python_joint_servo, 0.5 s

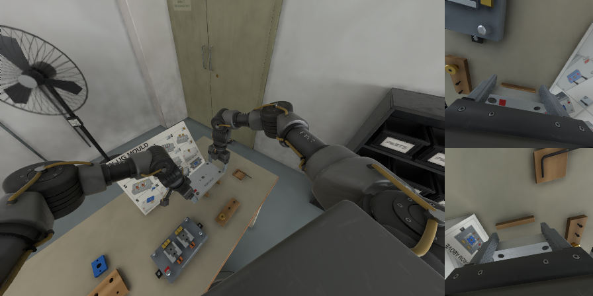R joints 81 25 -105 63 -67 13 15, 600 -245 94, -8 18 -98, -91 -41 0, 88. L joints 81 -2 -107 78 -61 -9 103, 514 -52 91, 9 -18 -98, 91 41 0, 88. Torso joints 831. Base. Camera 126 -38 731, 64 -33 -69, -45 -89 0
right.servo_j([1.422, 0.440, -1.833, 1.096, -1.164, 0.220, 0.267])
right.gripper.move(0.088)
left.servo_j([1.407, -0.036, -1.867, 1.364, -1.057, -0.157, 1.803])
left.gripper.move(0.088)
torso.move(0.831)
base.move(0.000, 0.000, 0.000)

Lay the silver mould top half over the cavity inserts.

right.servo_j([1.389, 0.482, -1.755, 1.432, -1.160, 0.084, 0.514])
left.servo_j([1.394, 0.115, -1.841, 1.707, -1.076, -0.316, 1.957])
